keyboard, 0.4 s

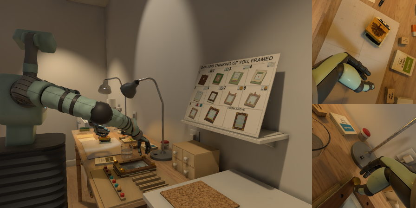R -74 382 1105, 0 100 0, 74 0 67, 29, tips 13 18 105, 18 60 106, 4 60 105. L -357 333 1386, 88 42 23, 47 -85 -24, 13, tips 10 -16 105, 17 -43 105, 3 -42 105. Base. Camera 445, 0 9 100, 100 1 0

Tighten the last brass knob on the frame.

R> d1 f16 j1 x25 thumb 0 4 0 index 0 -11 -1 middle 0 -9 0 L> x1
